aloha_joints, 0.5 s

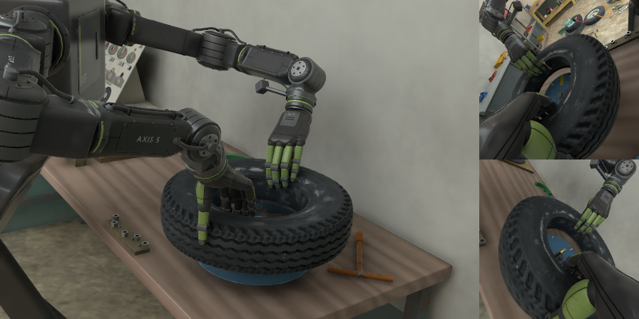R joints 84 76 -101 123 90 -40 -22, 382 -226 138, 4 -1 -100, 45 89 1, 78, tips 15 -2 126, 21 91 126, 4 92 126, -12 93 122, -27 98 106. L joints 75 23 -79 72 108 -73 -75, 507 23 144, 11 -3 -99, 44 90 2, 77, tips 15 0 125, 21 -92 126, 4 -93 125, -13 -94 122, -27 -90 109. Torso joints 462. Base. Camera 410 -1165 607, 0 94 -34, 100 2 7
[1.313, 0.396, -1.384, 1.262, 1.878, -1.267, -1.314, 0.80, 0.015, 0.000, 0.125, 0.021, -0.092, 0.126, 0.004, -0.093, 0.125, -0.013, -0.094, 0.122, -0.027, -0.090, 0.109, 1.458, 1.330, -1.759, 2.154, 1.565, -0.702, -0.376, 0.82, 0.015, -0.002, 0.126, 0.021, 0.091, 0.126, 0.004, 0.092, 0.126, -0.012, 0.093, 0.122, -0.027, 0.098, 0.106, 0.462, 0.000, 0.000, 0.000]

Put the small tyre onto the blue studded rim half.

[1.234, 0.377, -1.390, 1.210, 1.845, -1.217, -1.378, 0.65, 0.017, -0.050, 0.116, 0.021, -0.067, 0.125, 0.004, -0.080, 0.124, -0.013, -0.088, 0.122, -0.027, -0.090, 0.109, 1.385, 1.287, -1.831, 2.097, 1.491, -0.582, -0.398, 0.66, 0.016, 0.043, 0.122, 0.021, 0.069, 0.126, 0.004, 0.082, 0.125, -0.012, 0.086, 0.122, -0.027, 0.098, 0.106, 0.463, 0.000, 0.000, 0.000]
